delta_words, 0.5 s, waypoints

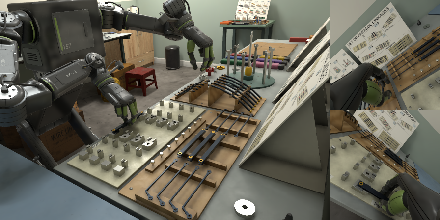R -148 393 762, 6 100 -4, 82 -7 -57, 7, tips 15 35 124, 24 57 126, 6 57 125, -10 42 56, -22 42 51. L 108 246 865, 0 100 0, -83 0 55, 14, tips 15 -32 124, 24 -61 125, 6 -61 125, -10 -40 66, -21 -39 59. Base. Camera 420, -2 43 90, 100 6 0

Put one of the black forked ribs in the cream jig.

R right 2 down 3 away 1 close 7t502514495i499493497m500494498r500500500l501500500 L right 0 open 1t500500500i500500500m500500500r500500500l500500500 B500500500
